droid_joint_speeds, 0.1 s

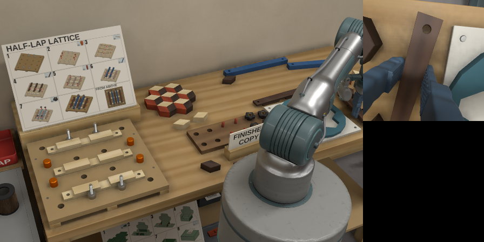R joints 61 68 60 0 52 -50, 373 -627 25, 0 0 -100, 20 98 0, 31. Torso joints 298. Base. Camera -657 631 1077, 72 -34 -60, -41 -91 2

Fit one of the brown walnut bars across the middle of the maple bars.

[-0.02, -0.36, 0.19, 0.00, 0.17, 0.02, 1.00, 0.000, 0.000, 0.000, 0.00]
